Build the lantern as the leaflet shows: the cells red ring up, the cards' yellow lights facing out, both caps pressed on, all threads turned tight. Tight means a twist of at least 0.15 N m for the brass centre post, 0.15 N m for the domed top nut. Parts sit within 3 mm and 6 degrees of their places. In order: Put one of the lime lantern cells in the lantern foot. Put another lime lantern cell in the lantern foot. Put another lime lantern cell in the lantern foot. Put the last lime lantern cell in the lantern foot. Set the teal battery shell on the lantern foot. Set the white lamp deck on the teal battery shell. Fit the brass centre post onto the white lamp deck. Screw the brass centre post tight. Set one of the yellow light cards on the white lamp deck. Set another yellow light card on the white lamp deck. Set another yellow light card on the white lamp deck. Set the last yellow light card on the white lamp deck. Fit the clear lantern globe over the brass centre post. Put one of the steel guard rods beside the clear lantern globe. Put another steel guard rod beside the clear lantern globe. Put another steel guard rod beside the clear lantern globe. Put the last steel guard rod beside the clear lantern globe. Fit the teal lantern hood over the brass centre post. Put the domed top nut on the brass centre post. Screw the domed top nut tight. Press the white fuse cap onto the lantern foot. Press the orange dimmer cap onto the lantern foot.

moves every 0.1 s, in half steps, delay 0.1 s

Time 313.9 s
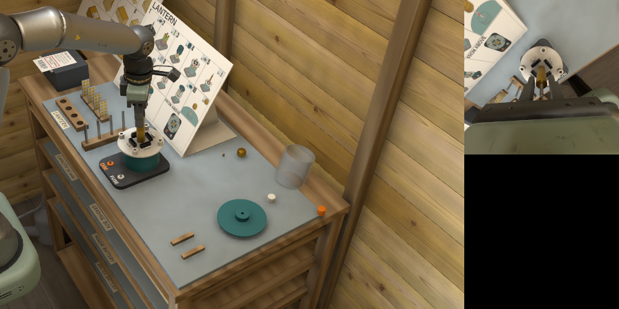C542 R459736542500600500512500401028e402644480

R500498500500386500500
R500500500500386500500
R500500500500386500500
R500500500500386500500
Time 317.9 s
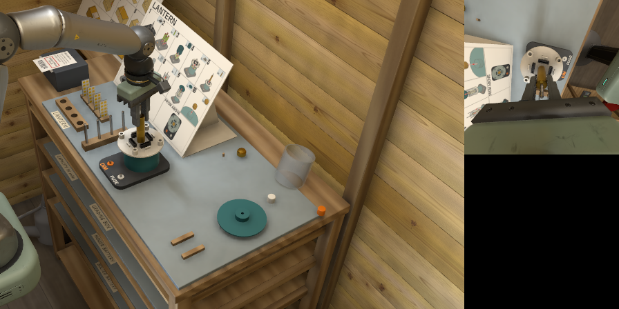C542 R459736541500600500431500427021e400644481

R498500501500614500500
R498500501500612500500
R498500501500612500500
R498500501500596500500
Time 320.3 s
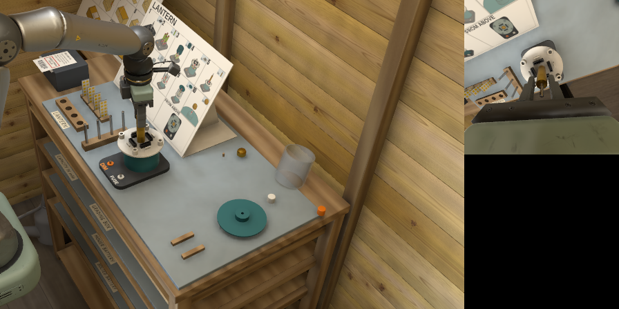C542 R459736542500600500543500409028e402644479

R500500500500388500500
R500500500500386500500
R500500500500386500500
R500500500500386500500
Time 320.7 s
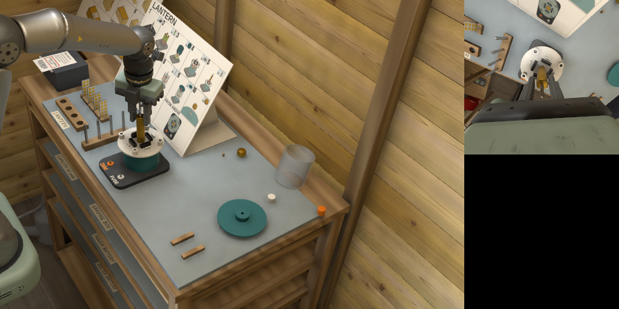C542 R459736542500600500597500475028e403644478

R500500500500386500500
R500500500500388500500e512502489
R500500500500388500500
R502500499500388500500
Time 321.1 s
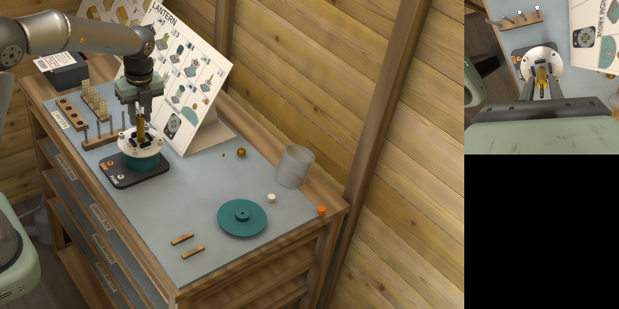C542 R459736542500600500581500558028e405644477

R498500501500386500500
R500500500500386500500
R500500500502386499500
R500500500502390499486
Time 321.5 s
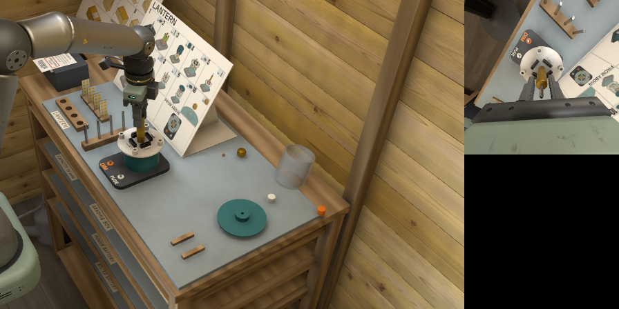C542 R459736542500600500507500600028e408645475

R500500500500426500500
R500500500500472500500
hold
R500500500500504500500
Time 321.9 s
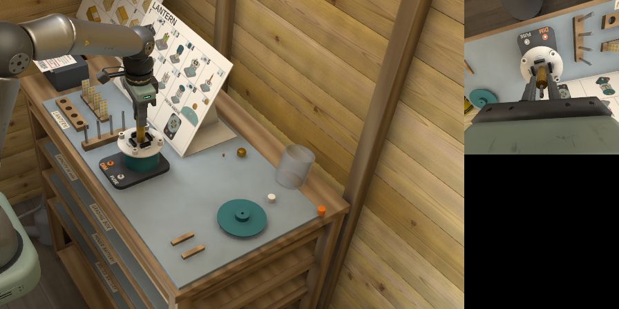C542 R459736541500600500454500589021e409645474

R500500500500540500490
R500500500500586500500
R500500500500608500500
R500500500500612500500
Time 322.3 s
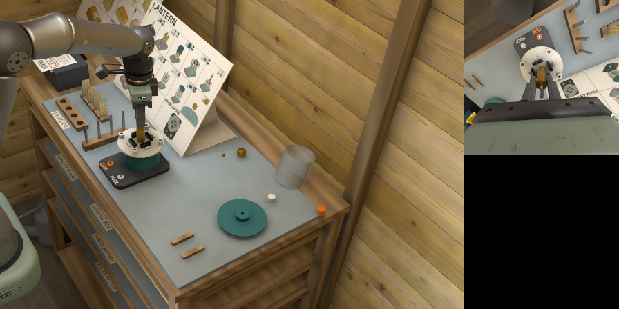C542 R459736541500600500485500599021e408645474

R500500500500614500500
R500500500500614500500
R500500500500614500500
R500500500500614500500
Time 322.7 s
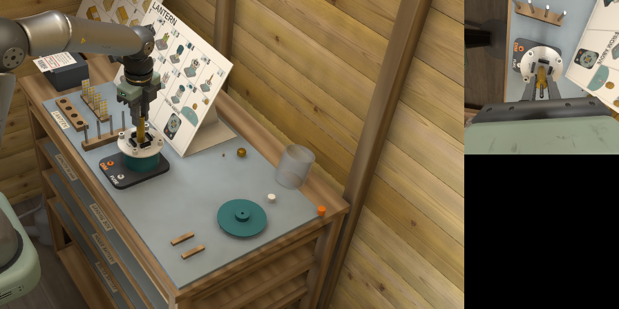C542 R459736542500600500566500575021e406644476

R500500500500614500500
R499500498500614500500
R499500498500612500500
R499500498500612500500
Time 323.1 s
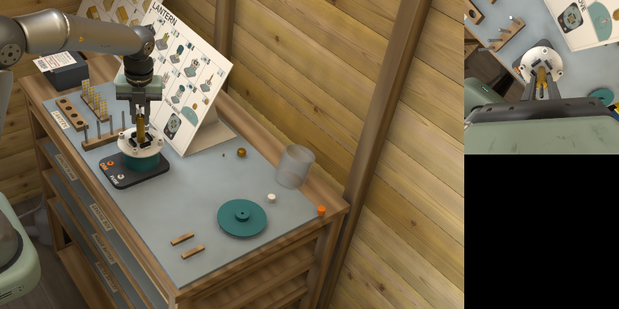C542 R459736542500600500600500497021e404644478

R499500498500614500500
R499500498500614500500
R497500499500614500500
R497500499500614500500
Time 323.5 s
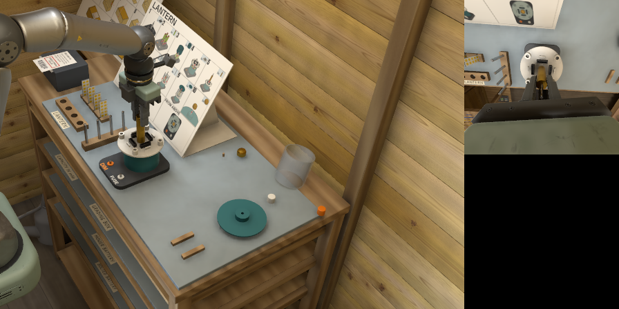C542 R459736542500600500562500421021e403644479

R497500499500614500500
R497500499500614500500
R498500501500612500500
R498500501500612500500
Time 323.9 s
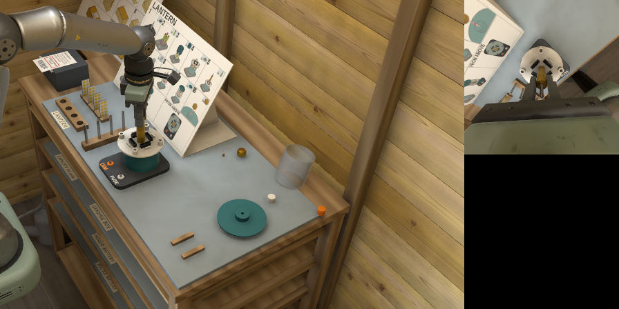C542 R459736541500600500479500402021e401644481

R498500501500612500500
R498500501500614500500
R498500501500614500500
R498500501500614500500
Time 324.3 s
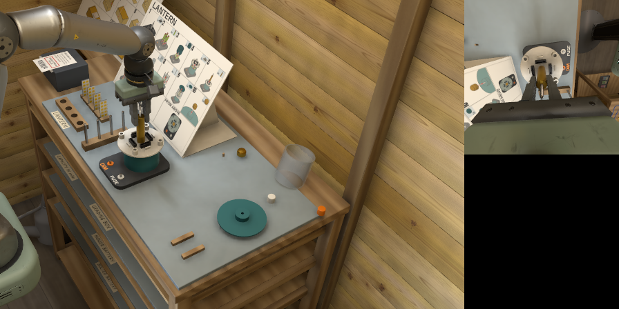C542 R459736541500600500411500454021e400644482

R498500501500614500500
R498500501500610500500
R498500501500574500500
R498500501500528500500
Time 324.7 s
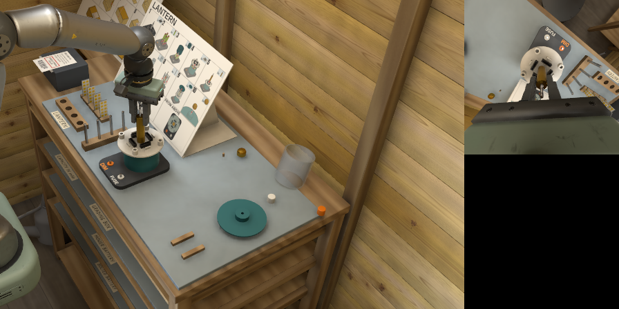C542 R459736541500600500407500538021e399644483

hold
hold
R500500500500500500510
R500500500500500500507
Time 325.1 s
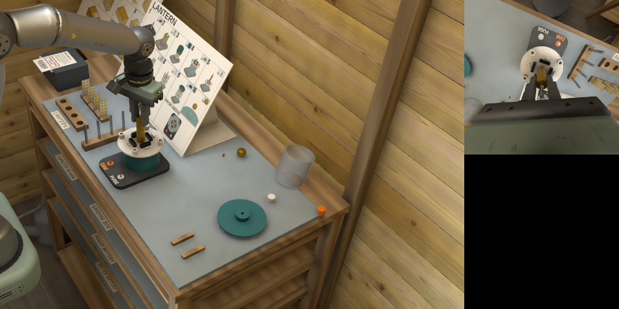C542 R459736541500600500413500549021e398644483

R500500500500498500500
hold
R500500500500482500500
R500500500500438500500e510500493
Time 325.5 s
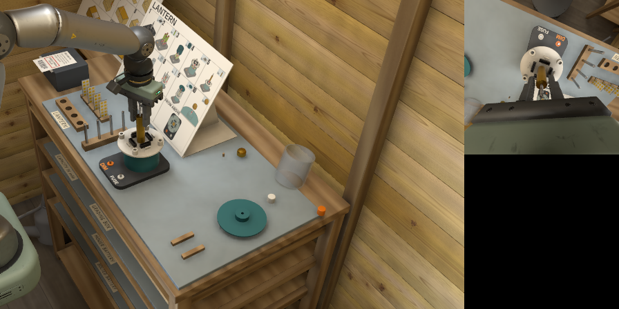C542 R459736541500600500412500547028e398644483

R500500500500402500500
R502500499500390500500
R499502503500388500500
R500500500500388500500
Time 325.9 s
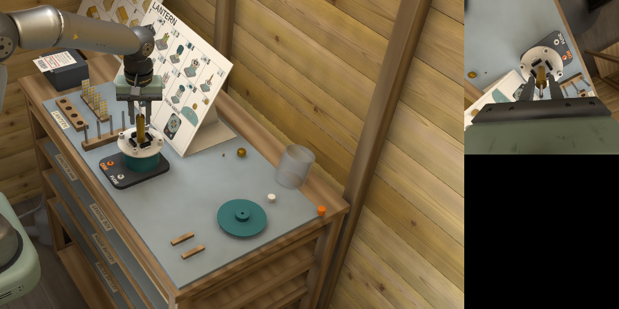C542 R459736541500600500403500476028e400644482

R500500500500388500500
R500500500500386500500
R500500500500388500500
R500500500500388500500
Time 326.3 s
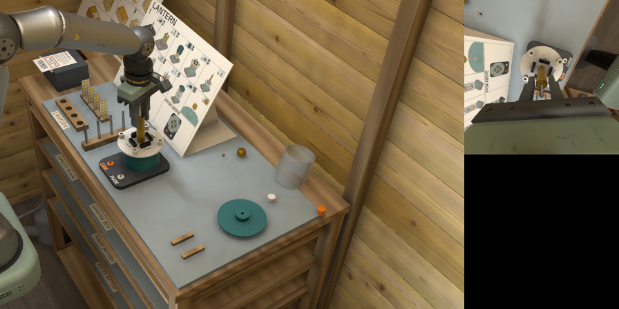C542 R459736542500600500456500410028e401644481

R500500500500388500500
R500500500500388500500
R500500500500388500500
R500500500500388500500
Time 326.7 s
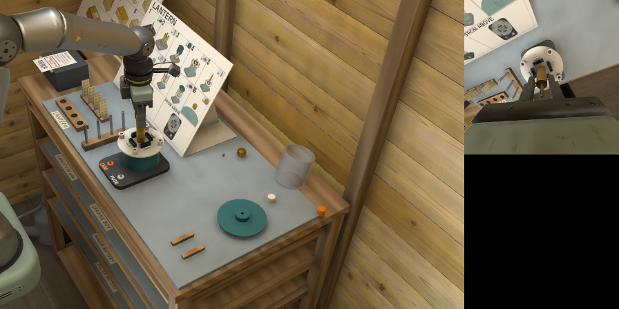C542 R459736542500600500539500408028e402644480

R500500500500388500500
R500500500500388500500
R500500500500388500500
R500500500500388500500
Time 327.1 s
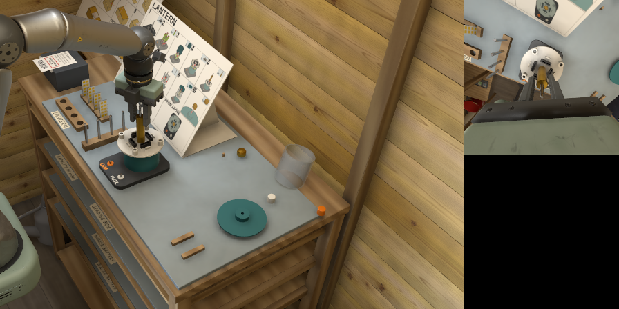C542 R459736542500600500596500470028e403644479

R500500500499388498500
R500500500499388498500
R500500500500388500500
R500500500500388500500e514502488
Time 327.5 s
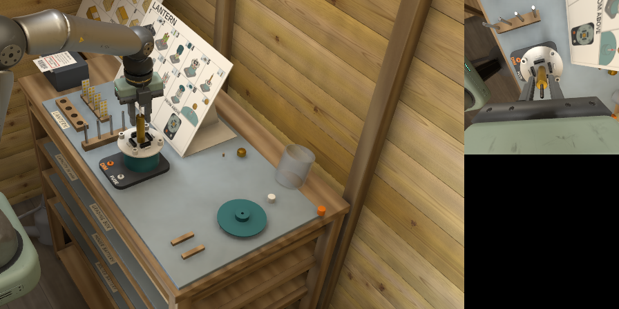C542 R459736542500600500584500554028e405644477

R500500500500388500500
R501500497500388500500
R500500500500388500500
R500500500500388500500
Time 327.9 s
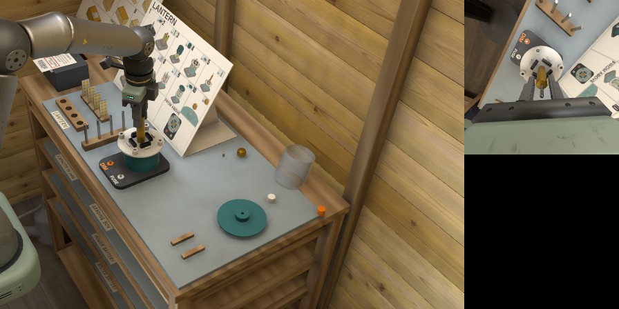C542 R459736541500600500514500599028e407644475

R500500500500406500486
R500500500500450500500
hold
hold
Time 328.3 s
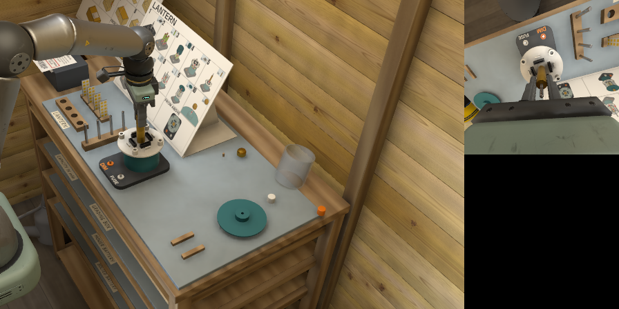C542 R459736542500600500460500592021e409645474

R500500500500518500500
R498500501500562500490
R498500501500598500500
R498500501500610500500
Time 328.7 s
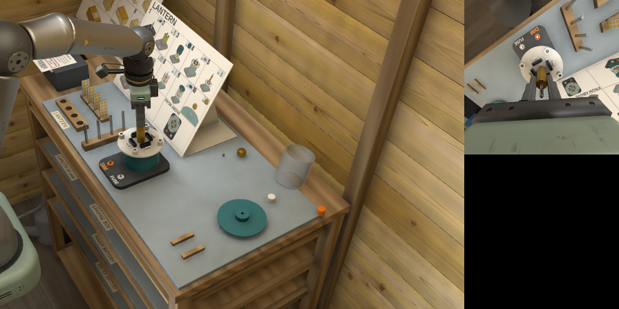C542 R459736542500600500491500600021e408645474

R500500500500612500500
R500500500500610500500
R498500501500610500500
R498500501500612500500
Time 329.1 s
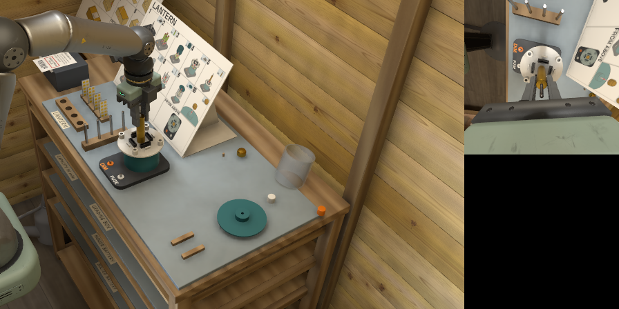C542 R459736542500600500569500572021e406644476

R498500501500612500500
R500500500500610500500
R500500500500610500500
R500500500500612500500
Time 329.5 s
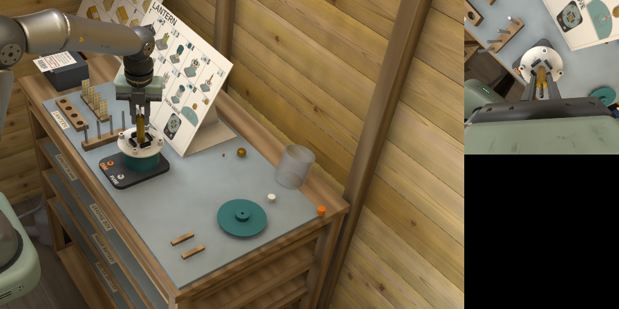C542 R459736542500600500600500495021e404644478

R498500501500612500500
R498500501500610500500
R500500500500610500500
R500500500500612500500
